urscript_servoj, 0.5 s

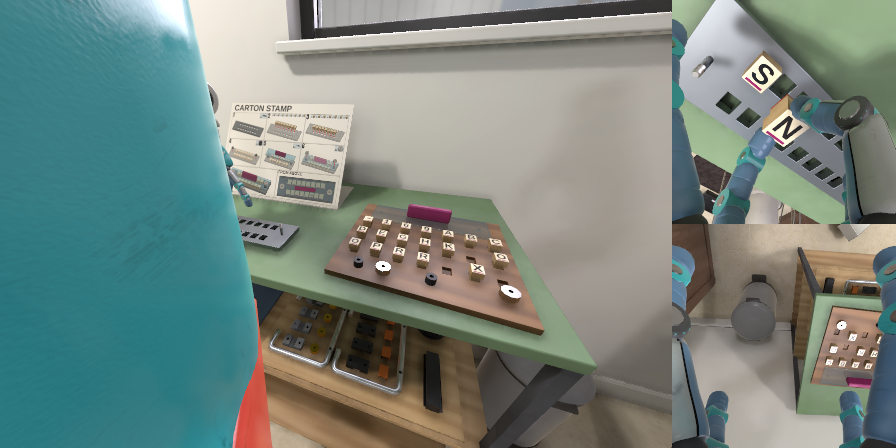R joints 99 38 -51 83 101 -116 -19, 450 -108 410, -1 0 -100, 0 100 0, 126, tips 0 -73 123, 72 0 123, 0 72 123, -72 0 123. L joints 55 124 -114 108 -69 34 19, 134 653 70, 1 0 -100, 75 66 0, 18, tips 0 15 123, 76 0 121, 0 -16 124, -76 0 122. Torso joints 471. Base. Head 60 30. Camera 121 78 290, 43 75 -50, 87 -50 0
servoj([1.7243, 0.6597, -0.8964, 1.4487, 1.7701, -2.0211, -0.3309]) # right
rq_move(0) # right
set_thumb([0.000, -0.073, 0.123]) # right
set_index([0.072, 0.000, 0.123]) # right
set_middle([0.000, 0.072, 0.123]) # right
set_ring([-0.072, 0.000, 0.123]) # right
servoj([0.9685, 2.1648, -1.9858, 1.8838, -1.2054, 0.5996, 0.3393]) # left
rq_move(219) # left
set_thumb([0.000, 0.015, 0.123]) # left
set_index([0.076, 0.000, 0.121]) # left
set_middle([0.000, -0.016, 0.124]) # left
set_ring([-0.076, 0.000, 0.122]) # left
set_torso([0.471])
set_base([0.000, 0.000, 0.0000])
set_head([1.0456, 0.5237])

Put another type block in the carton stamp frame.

servoj([0.9532, 2.1096, -2.0319, 1.8454, -1.1707, 0.5348, 0.3143]) # left
rq_move(248) # left
set_thumb([0.000, -0.003, 0.113]) # left
set_middle([0.000, 0.010, 0.108]) # left
set_base([0.000, 0.000, 0.0002])
